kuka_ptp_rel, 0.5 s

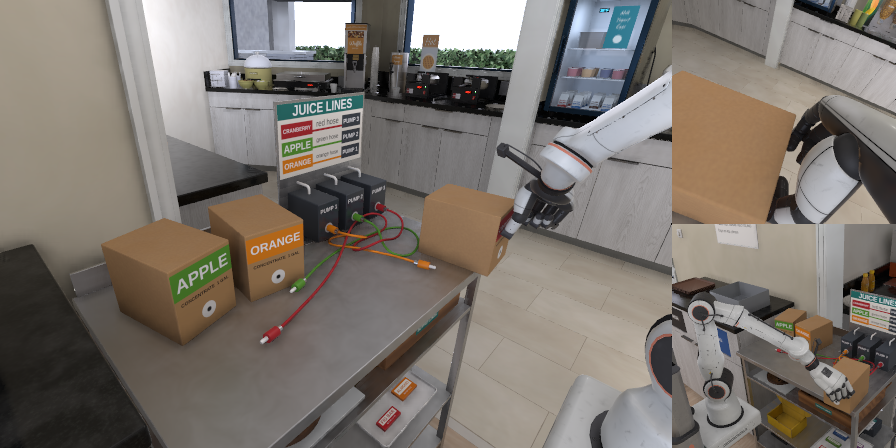R joints 44 -6 133 -51 23 82, 421 -376 97, 31 1 -95, 5 -100 1, 25, tips 22 34 154, 23 100 157, 9 62 106, -14 57 94, -30 56 85. Torso joints 466. Base. Camera 172 521 504, 62 -66 -44, -72 -69 2

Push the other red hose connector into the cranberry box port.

PTP_REL {A1 -5.88, A2 5.04, A3 -5.45, A4 -5.30, A5 5.42, A6 7.70}
GRIP(25.8)
SET_thumb({thumb_x 1.2, thumb_y 0.2, thumb_z 0.6})
SET_base({forward -0.3, left -0.1, turn_left -0.03})
